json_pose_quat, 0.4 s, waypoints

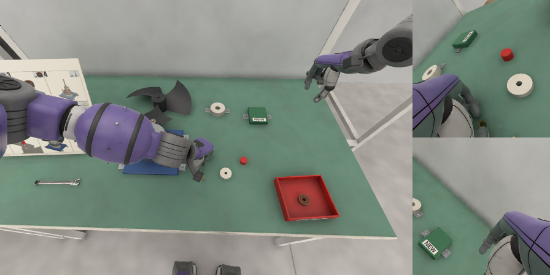R 530 -268 202, 0 0 -100, 97 23 0, 22, tips 15 21 124, 15 73 126, 7 43 74, -10 40 66. L 380 38 -3, -6 3 -100, -83 55 6, 10, tips 17 -29 106, 18 -65 107, 6 -43 74, -10 -40 66. Base. Head 4 55. Camera 115 5 536, 57 4 -82, 8 -100 0
{"right": {"position": [0.530, -0.268, 0.202], "rotation": [0.001, 0.621, 0.783, -0.001], "gripper": 0.022, "thumb": [0.015, 0.021, 0.124], "index": [0.015, 0.073, 0.126], "middle": [0.007, 0.043, 0.074], "ring": [-0.010, 0.040, 0.066]}, "left": {"position": [0.380, 0.038, -0.003], "rotation": [0.016, 0.472, -0.881, -0.028], "gripper": 0.010, "thumb": [0.017, -0.029, 0.106], "index": [0.018, -0.065, 0.107], "middle": [0.006, -0.043, 0.074], "ring": [-0.010, -0.040, 0.066]}, "base": [0.000, 0.000, 0.000], "head": [0.075, 0.962]}

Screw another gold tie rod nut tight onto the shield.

{"right": {"index": [0.015, 0.072, 0.126], "middle": [0.007, 0.044, 0.073]}, "left": {"gripper": 0.001, "thumb": [0.017, -0.034, 0.106], "index": [0.019, -0.056, 0.107], "ring": [-0.010, -0.041, 0.065]}}
